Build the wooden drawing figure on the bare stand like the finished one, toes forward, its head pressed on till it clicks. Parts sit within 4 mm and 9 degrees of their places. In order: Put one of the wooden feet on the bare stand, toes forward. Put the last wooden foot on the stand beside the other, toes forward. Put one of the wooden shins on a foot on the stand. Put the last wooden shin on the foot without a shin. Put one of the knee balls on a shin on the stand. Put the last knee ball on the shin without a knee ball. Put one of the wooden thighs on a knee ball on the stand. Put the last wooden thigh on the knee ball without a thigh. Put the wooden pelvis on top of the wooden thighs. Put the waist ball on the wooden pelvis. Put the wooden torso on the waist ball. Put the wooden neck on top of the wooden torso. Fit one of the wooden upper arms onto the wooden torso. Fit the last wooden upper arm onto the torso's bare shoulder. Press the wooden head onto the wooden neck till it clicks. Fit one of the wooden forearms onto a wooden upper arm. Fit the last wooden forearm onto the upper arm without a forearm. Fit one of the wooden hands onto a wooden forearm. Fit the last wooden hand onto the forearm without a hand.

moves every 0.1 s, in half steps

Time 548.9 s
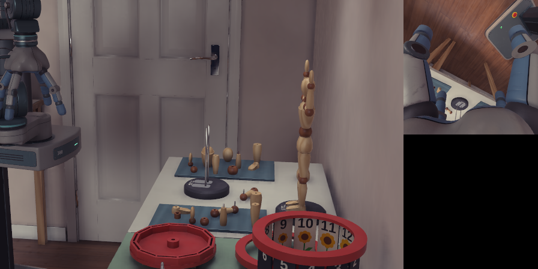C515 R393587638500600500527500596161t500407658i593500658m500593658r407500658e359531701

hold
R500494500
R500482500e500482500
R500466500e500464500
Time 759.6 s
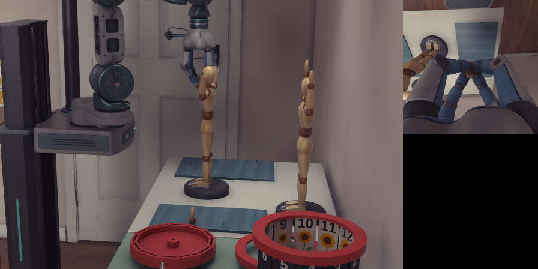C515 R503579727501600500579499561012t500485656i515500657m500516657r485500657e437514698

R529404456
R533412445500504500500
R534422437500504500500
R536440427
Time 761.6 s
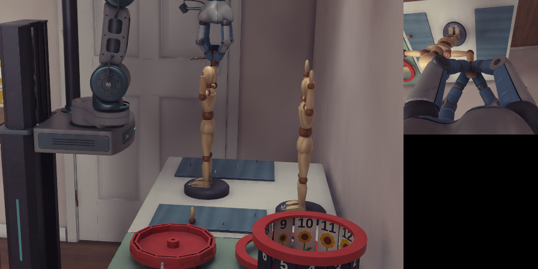C515 R515560702500600500582500558012t500485656i515500657m500516657r485500657e446514699

hold
hold
hold
Rt500503499i494500497m500494498r506500497
Rt500501500i499500500m500499500r501500500
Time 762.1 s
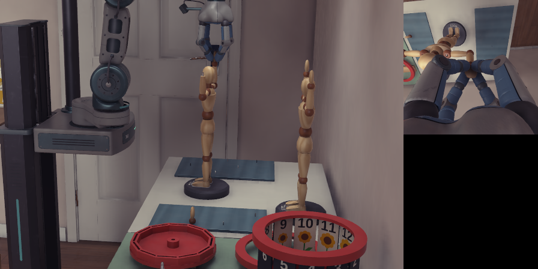C515 R515560702500600500582500558012t500485656i515500657m500516657r485500657e446514699

Rt500498500i502500500m500502500r498500500
Rt500496500i504500500m500504500r496500500
Rt500492500i508500500m500508500r492500500
Rt500492500i509500500m500508500r491500500
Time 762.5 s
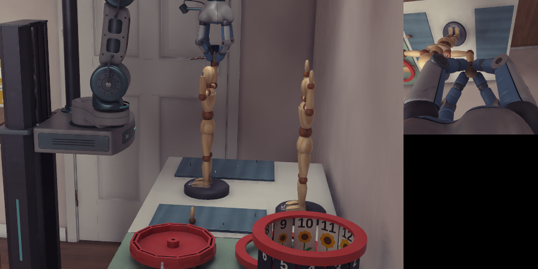C515 R515560702500600500582500558020t500480657i519500657m500520657r481500657e446514699

Ri506500500m500506500r493500500
hold
hold
hold
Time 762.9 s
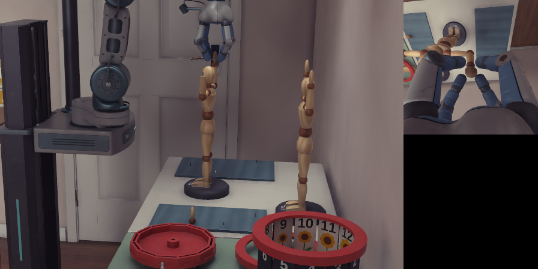C515 R515560702500600500582500558032t500475657i525500657m500525657r475500657e446514699

R500484500
R500466498
R498456486
R493452469
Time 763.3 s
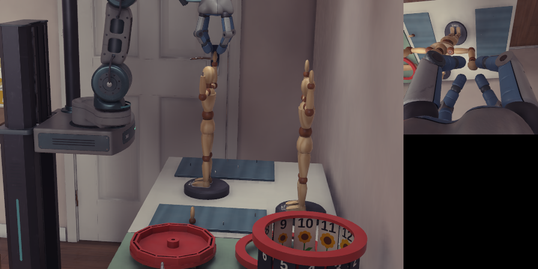C515 R515553700500600500582500558032t500475657i525500657m500525657r475500657e447514699

R485456438e507504483
R479464412500498500500e503506473
R475478395e499506470
R475490391e496504468
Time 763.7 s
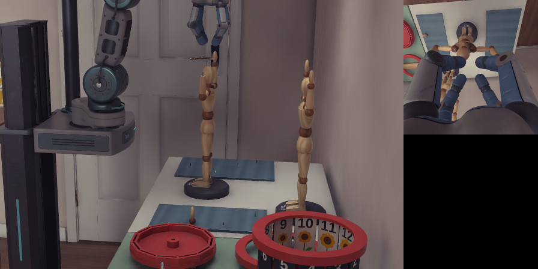C515 R510546681500600501581499559032t500475657i525500657m500526657r475500657e448515694

R477506390498498500500
R476518388
R479530390498498500500
R482540396
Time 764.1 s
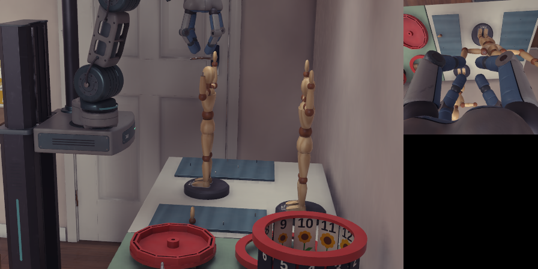C515 R505551658500600500580500560032t500475657i525500657m500526657r475500657e447517687

R483550402498498500500
R485560405
R488570411500498500500
R489578417500498500500
